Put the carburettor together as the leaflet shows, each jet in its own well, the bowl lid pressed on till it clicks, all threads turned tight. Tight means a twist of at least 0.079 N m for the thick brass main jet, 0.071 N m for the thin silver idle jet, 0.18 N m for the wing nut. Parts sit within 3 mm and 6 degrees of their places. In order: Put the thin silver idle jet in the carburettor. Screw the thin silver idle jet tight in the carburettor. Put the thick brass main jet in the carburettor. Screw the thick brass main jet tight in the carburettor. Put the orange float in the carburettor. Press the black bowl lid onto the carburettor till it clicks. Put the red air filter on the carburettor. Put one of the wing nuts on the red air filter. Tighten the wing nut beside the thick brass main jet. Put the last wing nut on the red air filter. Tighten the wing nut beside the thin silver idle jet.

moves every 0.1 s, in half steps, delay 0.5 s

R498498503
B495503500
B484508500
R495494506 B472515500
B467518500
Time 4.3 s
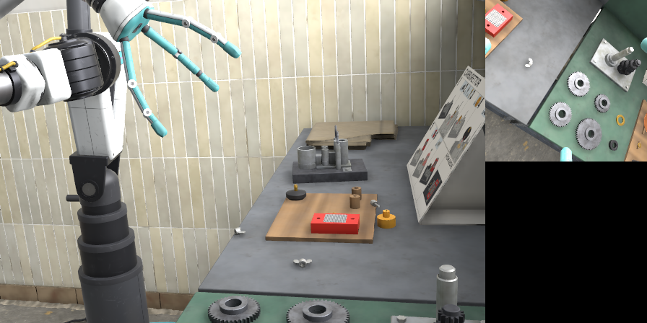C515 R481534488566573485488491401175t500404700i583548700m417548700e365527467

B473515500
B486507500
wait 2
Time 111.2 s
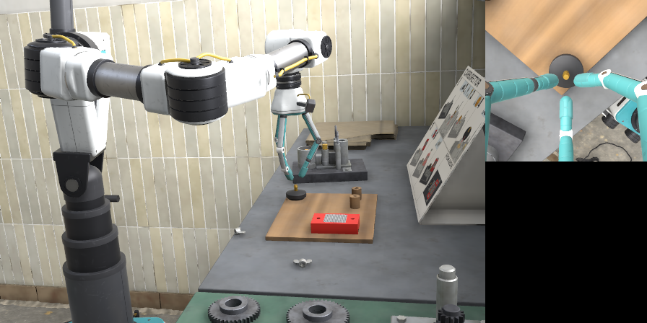C515 R523603581501600500400501500021t500483699i515509699m485509700e477538505

hold
Rt500505500i496498500m505497499
hold
Rt500505500i497498500m505497500
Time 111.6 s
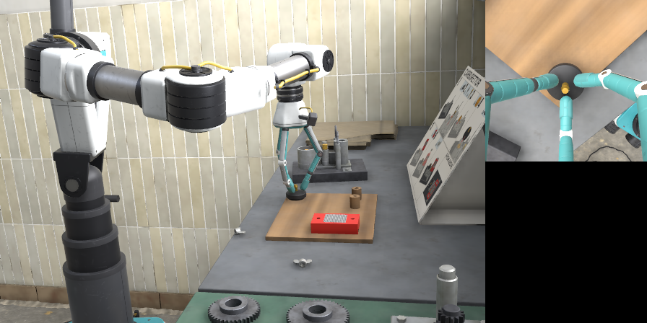C515 R523607581501600500400501500021t500483699i515509699m485509700e476539505

Rt500505500i497498500m504498500
Rt500505500i497498500m504498500
Rt500505500i497498500m504497500
Rt500499500i496498500m500499500
Rt500502499i499499500m502498499
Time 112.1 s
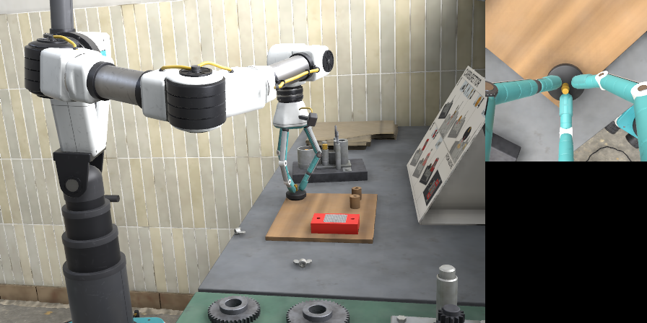C515 R523607581501600500400501500011t500488699i511507699m490506699e476539505

Rt500507497i494497497m507495496
Rt500512496i490494495m513493495
Rt500513495i487492494m514492494
Rm514491494
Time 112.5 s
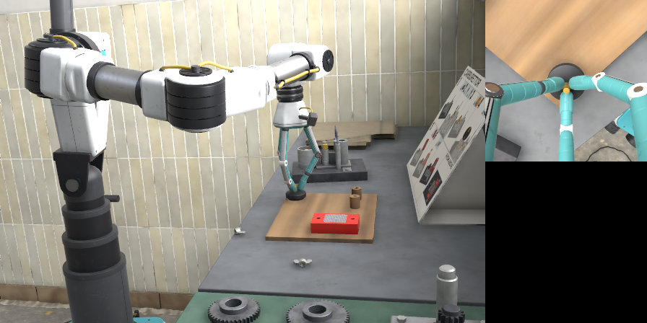C515 R523607581501600500400501500006t500491700i509505699m492505700e476539505

R499494502t500511496
R499486502t500507498i492495497m509493497
R499472502
R498454503
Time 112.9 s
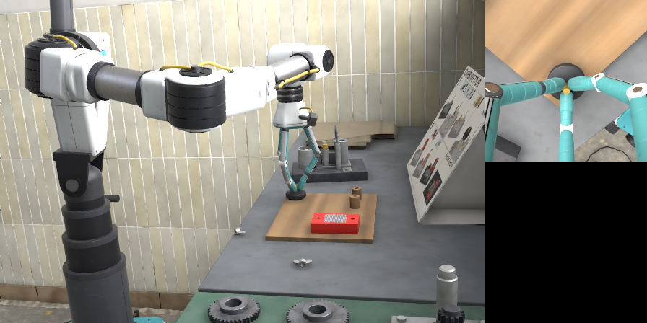C515 R523607581501600500400501500004t500493699i507505699m493505699e476539505

R498436503m509494496
R498420503
R499426502
R497450500499500502500t500508497i491494496m510493496
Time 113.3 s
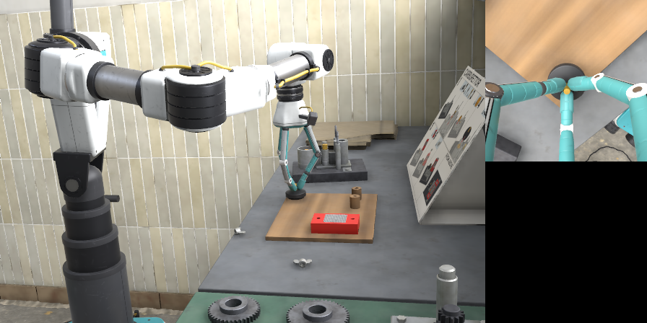C515 R523606581501600500400501500004t500493699i507505699m493505699e476538505

hold
Rt500509497i490494496m510493495
hold
Rm511492495
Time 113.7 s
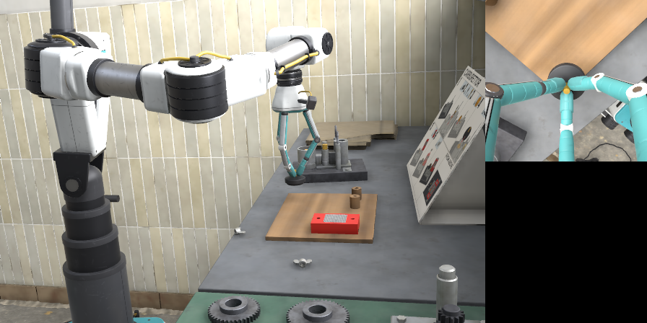C515 R523595581501600500400501500004t500493699i508505699m493505699e477534505

R500494507
R506472532
R513452563
R520448593503500500500
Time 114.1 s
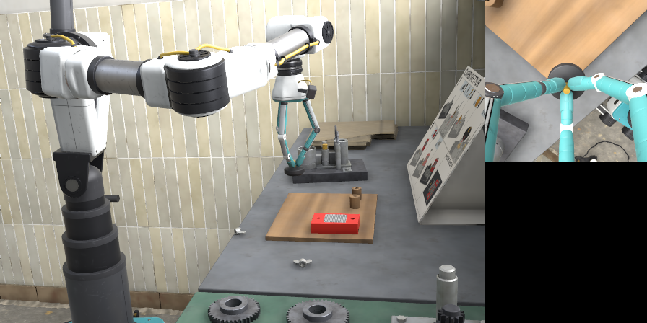C515 R523592581500600500400500500004t500493699i508504699m493505699e477532506

R523460611
R526476621
R528484625503500500500
R528490627
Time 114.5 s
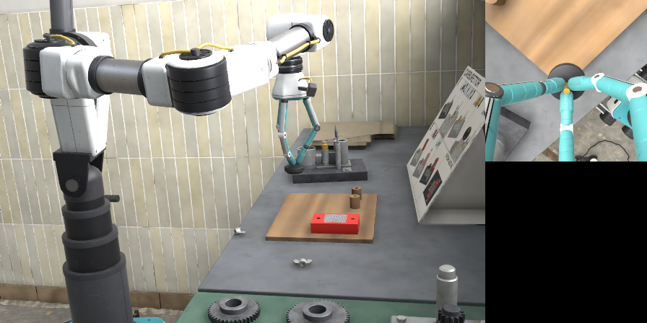C515 R524589584500600500400500500004t500493699i508504699m493505699e480531509

R528492627503500500500
R527494626503500500500
R525498619
R518514595503500500500
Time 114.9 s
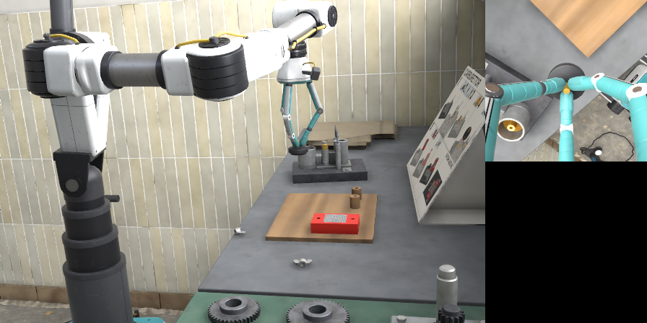C515 R528584603500600501400500500004t500493699i508504699m493505699e488528525

R511528564
R506528535
hold
R499506504
